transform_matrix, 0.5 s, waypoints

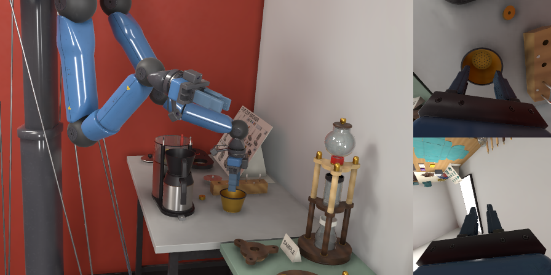R 509 -464 546, 85 -49 -21, 50 87 0, 23. L 562 170 98, 0 0 -100, 18 98 0, 54. Base. Camera 541 -1569 781, -5 96 -28, 100 7 7
right matrix: -0.179 0.499 0.848 0.509 0.102 0.867 -0.488 -0.464 -0.979 -0.001 -0.206 0.546; gripper: 0.023
left matrix: -0.983 0.182 0.005 0.562 0.182 0.983 0.002 0.170 -0.004 0.003 -1.000 0.098; gripper: 0.054
base: 0.000 0.000 0.000

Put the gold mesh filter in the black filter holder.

right matrix: -0.181 0.497 0.848 0.509 0.102 0.867 -0.487 -0.463 -0.978 -0.002 -0.208 0.546
left matrix: -0.985 0.174 0.014 0.563 0.174 0.985 -0.003 0.169 -0.014 0.000 -1.000 0.073
